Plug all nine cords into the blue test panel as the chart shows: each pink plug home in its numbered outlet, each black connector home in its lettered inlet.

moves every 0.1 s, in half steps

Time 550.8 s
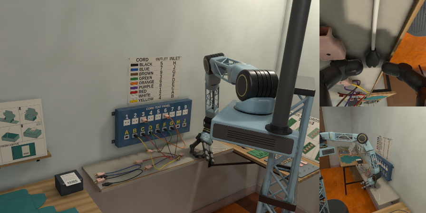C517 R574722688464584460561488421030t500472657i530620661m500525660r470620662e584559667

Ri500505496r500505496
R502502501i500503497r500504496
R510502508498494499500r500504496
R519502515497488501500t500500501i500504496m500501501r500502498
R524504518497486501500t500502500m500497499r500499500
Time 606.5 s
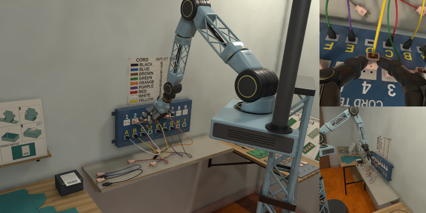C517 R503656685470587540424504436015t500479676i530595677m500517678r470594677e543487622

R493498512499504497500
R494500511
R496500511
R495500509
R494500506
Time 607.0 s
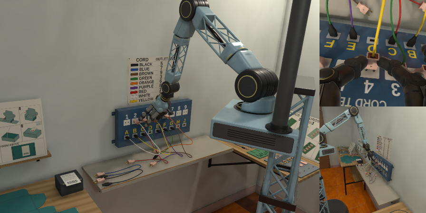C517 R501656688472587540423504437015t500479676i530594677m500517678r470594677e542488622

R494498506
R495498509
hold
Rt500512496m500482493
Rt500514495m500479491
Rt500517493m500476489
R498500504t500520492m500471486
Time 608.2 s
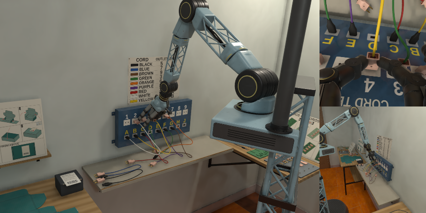C517 R499656691472587540423504437014t500480675i530594677m500517677r470595676e541489623

R486502517
hold
hold
R494502506502500501500
R495502504
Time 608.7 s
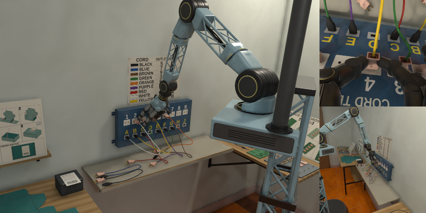C517 R498656692473587540422505437013t500480675i530594677m500517677r470595677e541489623

R495500504
hold
hold
R497502501t500517493m500474488
R500502500t500506498m500491497
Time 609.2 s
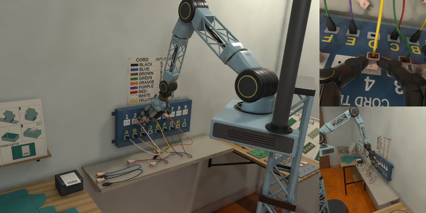C517 R498656692473587540422505437014t500480675i530594677m500517678r470595677e541489623

Rt500499500m500500501
Rm500501500
Rt500499500
R500498500m500500499
R503480495t500497500m500502500
R508460493t500493500i500510495m500507500r500510495
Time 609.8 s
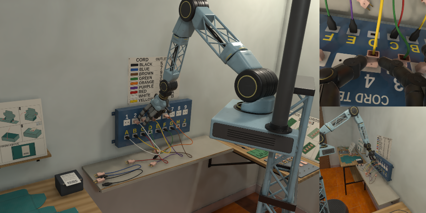C517 R498655691472587540422505437019t500478676i530594677m500520678r470595677e541488622

R522452501499502502500t500492500i500517491m500508500r500517491
R540460515497502505500t500494500i500519489m500506500r500517490
R552480534495502509500t500497500i500516489r500516489
R562496546494502511500i500512491r500514490e598502559
R565504547494502511500i500511491r500512491e598510559
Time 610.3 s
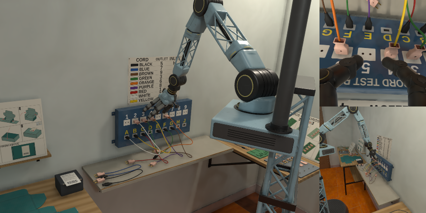C517 R511647698468587538421498439033t500471676i530618662m500527678r470619662e559482628

R563506547494502511500e601514558
R560508545494502511500r500503497e598520554
R554516543495502509500i500502498e585526549
R531532531r500501499e548534541
R505542519498500504500r500504496e509538533
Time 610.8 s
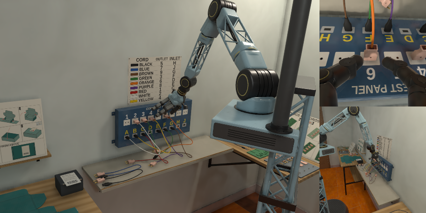C517 R523652708463586536420491440033t500470676i530624657m500527678r470621660e580488640

R496542507e487534523
R496532503r500504496e483524514
R503518499e488514505
R501506498e493504501
Re496500498
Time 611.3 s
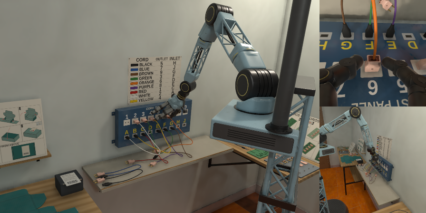C517 R523658709462586535420490440033t500470676i530624657m500527678r470622659e577493644

hold
Rt500502500m500498500r500503498
Rt500505500m500495500
hold
Rt500505500m500495500
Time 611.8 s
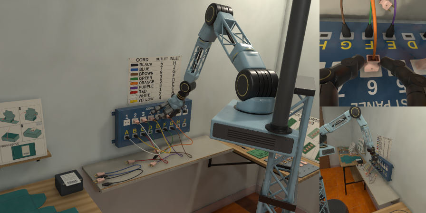C517 R523658709462586535420490440026t500474676i530624657m500523678r470624657e577493644

Rt500505500m500495500
Rt500505500m500495500
Rt500499500m500495500
Rt500503499m500495498
Rt500509497i500495505m500486495r500495505
Rt500516494i500493506m500479490r500493506
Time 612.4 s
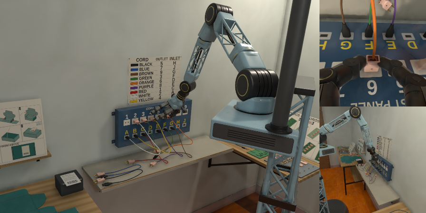C517 R523658709463586535420490440017t500477676i530623658m500518678r470623659e577493644

Rt500515495i500493506m500481492r500493506
Rt500514495i500490508m500479491r500492506
Rt500517494i500493505m500475489r500492506
Rt500519492i500495504m500472487r500492506
Rt500521491i500496502m500469485r500492505
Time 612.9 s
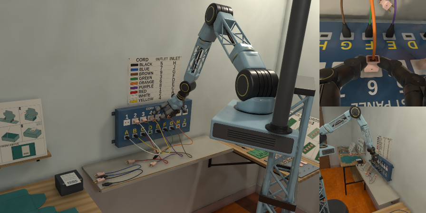C517 R523658709463586535420490441015t500479675i530609670m500517677r470611668e577493644

Rt500522491m500468484r500492505
Ri500499500r500492505
Ri500494504r500492505
Ri500492505
R502498496
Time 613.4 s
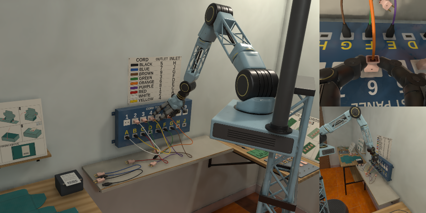C517 R523658709463586535420490441014t500479675i530605672m500517677r470600675e577493644

R504498493i500497502r500499500
R506500489i500497501
R508500486
R512500482500500500500r500498501
R513498480i500497501r500497501
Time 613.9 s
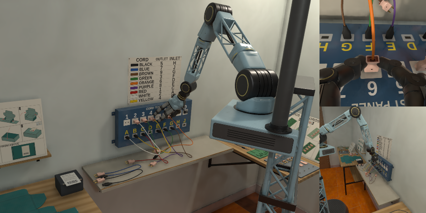C517 R524658707463585536420490441014t500479675i530601674m500517677r470599675e576492643

R513498480i500495502
R511500483
R510500485i500496502r500498501
R509498487t500517493i500496502m500475488r500497501
R509498489t500511496i500495502m500483493r500495502
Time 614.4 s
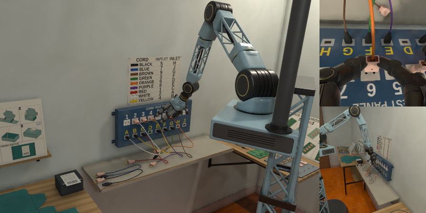C517 R527658703462585536420490440014t500479675i530594676m500517677r470594676e575490641

R508500490t500509497i500497501m500486495r500497501
Ri500499500r500499500
Ri500502499m500485494r500501500
hold
hold
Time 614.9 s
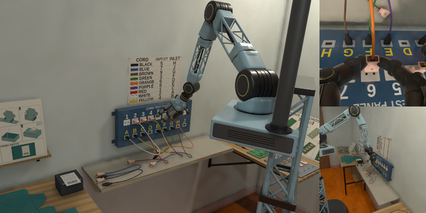C517 R528658702462586536420490441015t500479676i530594677m500517678r470594677e575490641

hold
hold
hold
hold
R504500497500498500500
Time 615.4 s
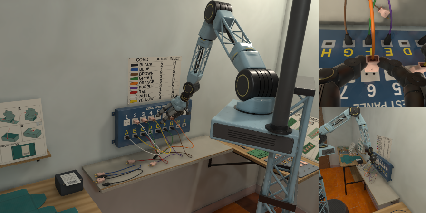C517 R528658702462586536420490440015t500479676i530594676m500517678r470594677e575490641

R525496491500490500500e547496510
R552492485502480501500
R571492482502474501500t500511496m500483493r500501499e593492513
R572492481500474500500t500513495m500480492e583492507
R566492479500472500500t500516494m500477490e585492504
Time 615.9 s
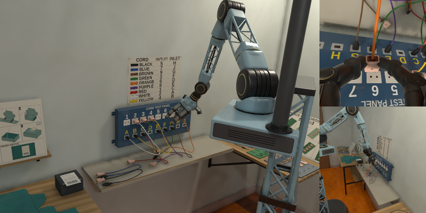C517 R542656697456585529433491426015t500479676i530594676m500517678r470594676e592488643

R568492480500472500500t500518493m500474488e597496503
R574494482500474500500t500521491m500469485
R573492483500474500500t500522490m500468483e556494494
R569492483500472500500e521490491
R569490488500470500500e498490492
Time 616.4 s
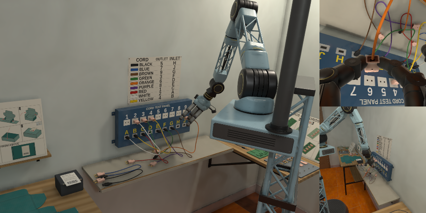C517 R560654692451585518454492411014t500480675i530594676m500517677r470594676e609486642

R575486500500466500500e477494496
R579478519498462499500
R573474533498460499500
R570472543498462499500
R570470550500462500500
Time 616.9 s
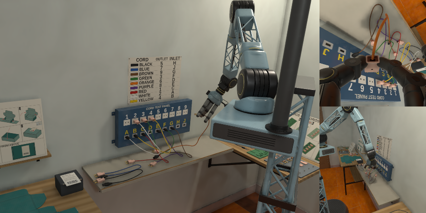C517 R580647699447585499487491401014t500480675i530594676m500517677r470595676e606487643

R567468553500462500500
R564468554501462498500
R564470554501462498500
R565470552500462500500
R565472552500462500500e525542525
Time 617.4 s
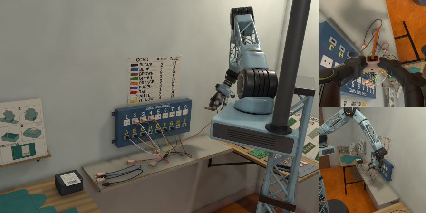C517 R599639713451585481523492403014t500480675i530594676m500517677r470595676e609495648

R563476551500462500500e527546526
R549498543500466500500e509558533
R528538532500474500500e486570538
R505572519500482500500e481574538
R490586506500488500500e490566531
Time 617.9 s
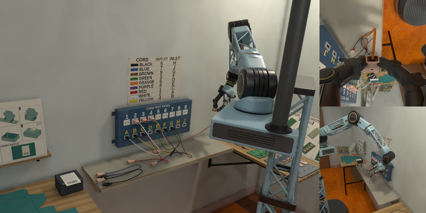C517 R607647721458585468547491412014t500480675i530594676m500517677r470595676e610511657

R485588498
R482590495503496499500
R480590498503496499500
R480588498
R484588496501498498500e473568519
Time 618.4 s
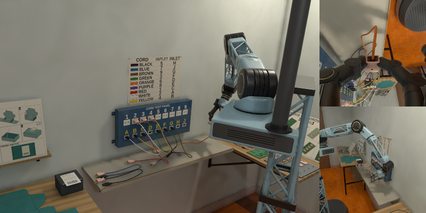C517 R603671721459585467551491414014t500480675i530594676m500517677r470595676e608529664

R482588495503496499500e472568517
R480590496502496501500
R483588498502496501500
R483586498501496498500
R474582497
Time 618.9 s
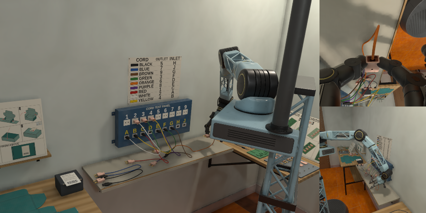C517 R598695720461585465555491417014t500480675i530594676m500517677r470595676e603549668

R474564497
R488532498
R498506499
Rt500520491m500470485
Rt500514494i500498501m500478490r500498501
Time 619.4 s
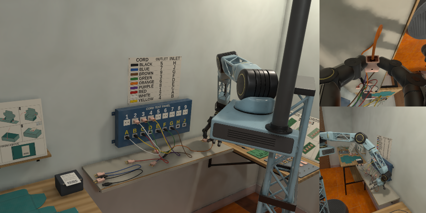C517 R595701719461585466554491417014t500480675i530594676m500517677r470594676e602556668

Rt500509497m500486495r500497501
R500496500i500499501r500498501
R497476496i500501500r500501500
R492450493m500485494e498446495
R487426491500502500500
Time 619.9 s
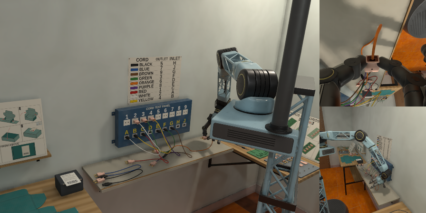C517 R594694719461585466554491416015t500479676i530594677m500517678r470594677e601550668

R485410490t500511495m500484493
R485404490
R485404490500500500500t500514495i500501499m500480492
R485404490t500516494m500477490e488416477
R485404490500500500500t500518493m500474488e488418475
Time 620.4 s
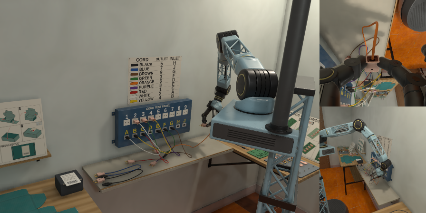C517 R590669716460586468553492415014t500479675i530594676m500517677r470594676e597526663

R485404490t500520492m500471486e486422472
R483404489498500499500t500522490m500468483e485426469
R483404489
R485406490498500499500
R486410488m500468484
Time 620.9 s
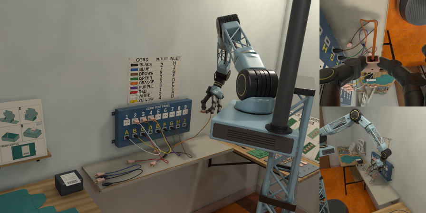C517 R586643713461586468552492415014t500480675i530595676m500517677r470594676e593506654

R482412488
R480416487500500500500
R480420487e494446465
R478426486e496450466
R478430486
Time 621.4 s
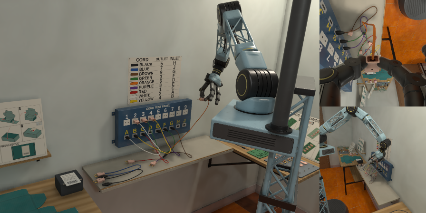C517 R581622710461587469552492415014t500480675i530595676m500517677r470594676e590489644

R478432486t500520492i500499501m500470486
R476434485t500518493m500473488r500499500
R476438485t500515494m500476490
R476440485t500510497i500498501m500485494r500498501
R476440485t500509497i500499500r500499500
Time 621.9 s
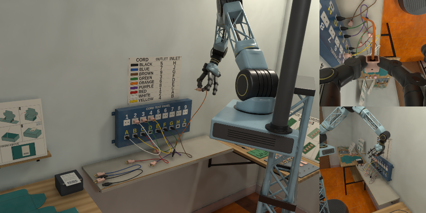C517 R574604706461587469552492415015t500479676i530593677m500517678r470593677e587479634

R475440484r500501500
R476440485i500501499m500485494
R476440485
R476442485
R476442485e503472470
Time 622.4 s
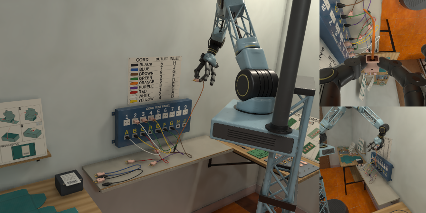C517 R568588702461586468552492415015t500479676i530594676m500517678r470594677e585470625

R480448487
R483456489
R488474493
hold
hold
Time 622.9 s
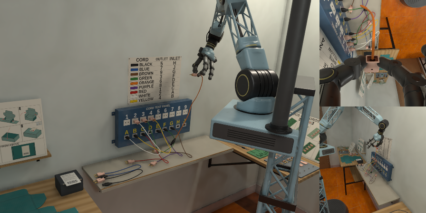C517 R565581700461586468552492415015t500479676i530594676m500517678r470594677e585465620

hold
hold
hold
hold
hold
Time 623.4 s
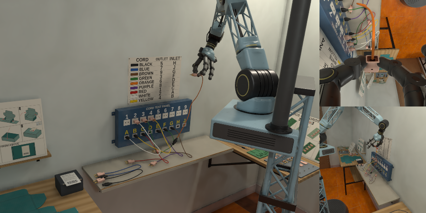C517 R565581700461586468552492415015t500479676i530594676m500517678r470594677e585465620

hold
hold
hold
hold
hold
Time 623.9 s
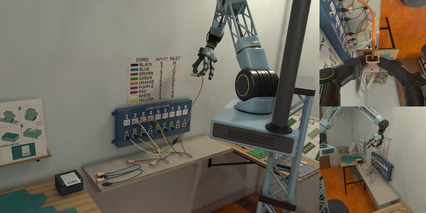C517 R565581700461586468552492415015t500479676i530594676m500517678r470594677e585465620

hold
hold
hold
hold
hold
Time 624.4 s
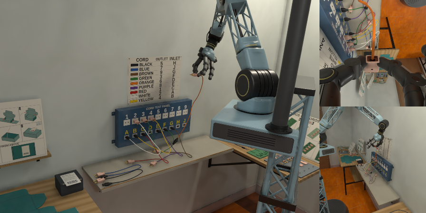C517 R565581700461586468552492415015t500479676i530594676m500517678r470594677e585465620

hold
R504482502500502500500
R507466504
R511460504
R511460504503500499500
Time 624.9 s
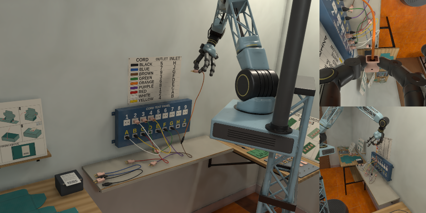C517 R566574701461586469551492414015t500479676i530594676m500517678r470594677e586464618

R510460508
R509460505
R509464505501500498500
R507470504
R502482501
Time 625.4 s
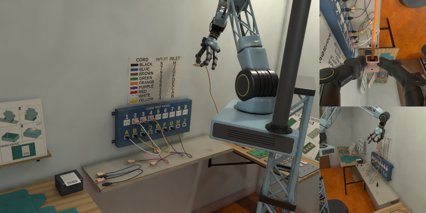C517 R569565702462587470551493414015t500479676i530594676m500517678r470594677e587461615

R500494500
hold
hold
hold
hold
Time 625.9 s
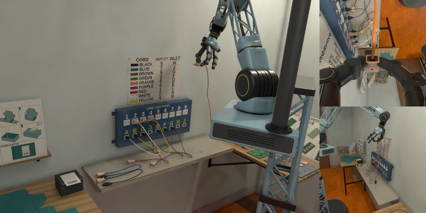C517 R569565702461587470551493414015t500479676i530594676m500517678r470594677e587461615

hold
hold
hold
hold
hold
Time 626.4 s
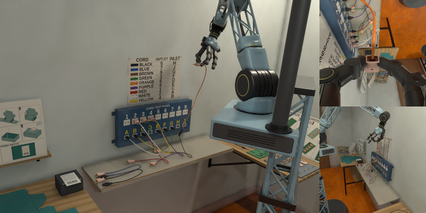C517 R569565702461587470551493414015t500479676i530594676m500517678r470594677e587461615

hold
hold
hold
hold
hold
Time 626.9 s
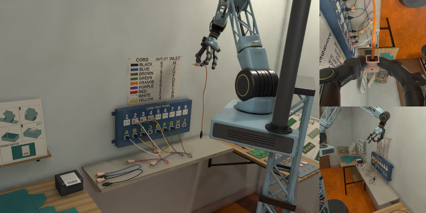C517 R569565702461587470551493414015t500479676i530594676m500517678r470594677e587461615

hold
hold
hold
hold
hold
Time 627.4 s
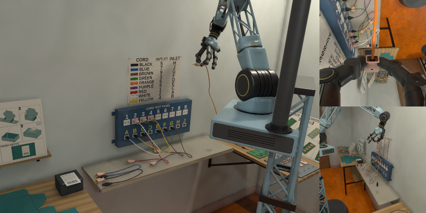C517 R569565702461587470551493414015t500479676i530594676m500517678r470594677e587461615

hold
hold
hold
hold
hold
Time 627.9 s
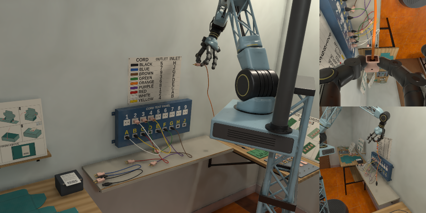C517 R569565702461587470551493414015t500479676i530594676m500517678r470594677e587461615

hold
hold
hold
hold
hold
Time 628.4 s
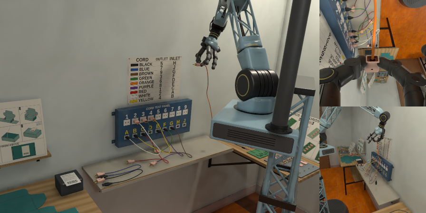C517 R569565702461587470551493414015t500479676i530594676m500517678r470594677e587461615

hold
hold
hold
hold
hold
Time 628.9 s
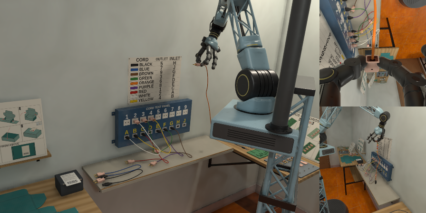C517 R569565702461587470551493414015t500479676i530594676m500517678r470594677e587461615

hold
hold
hold
hold
hold
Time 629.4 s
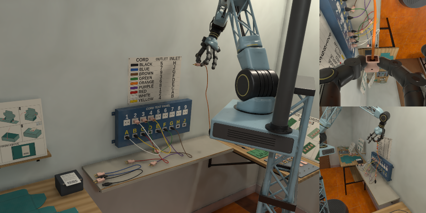C517 R569565702461587470551493414015t500479676i530594676m500517678r470594677e587461615

hold
hold
hold
hold
hold
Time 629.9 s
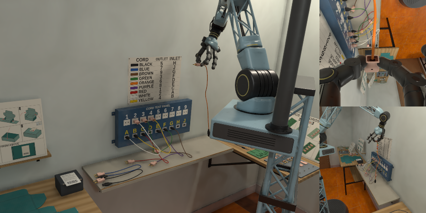C517 R569565702461587470551493414015t500479676i530594676m500517678r470594677e587461615

hold
hold
hold
hold
hold
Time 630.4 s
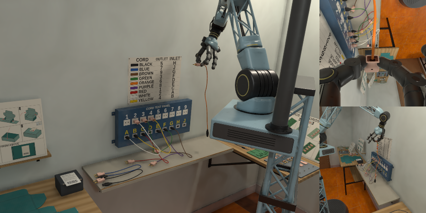C517 R569565702461587470551493414015t500479676i530594676m500517678r470594677e587461615

hold
hold
hold
hold
hold
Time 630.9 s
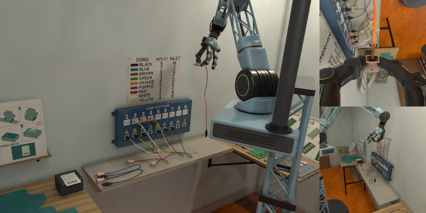C517 R569565702461587470551493414015t500479676i530594676m500517678r470594677e587461615

hold
hold
hold
hold
hold
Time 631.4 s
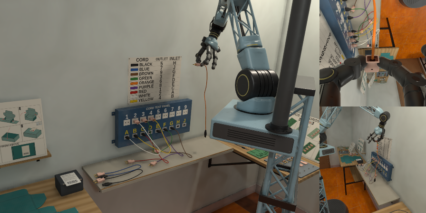C517 R569565702461587470551493414015t500479676i530594676m500517678r470594677e587461615

hold
hold
hold
hold
hold
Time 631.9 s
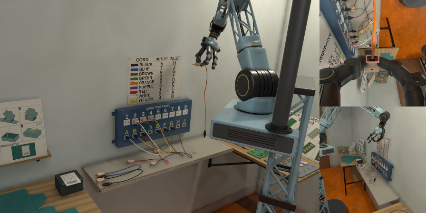C517 R569565702461587470551493414015t500479676i530594676m500517678r470594677e587461615

hold
hold
hold
hold
hold
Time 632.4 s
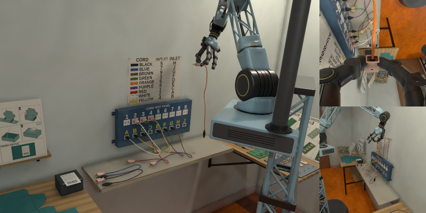C517 R569565702461587470551493414015t500479676i530594676m500517678r470594677e587461615

hold
hold
hold
hold
hold
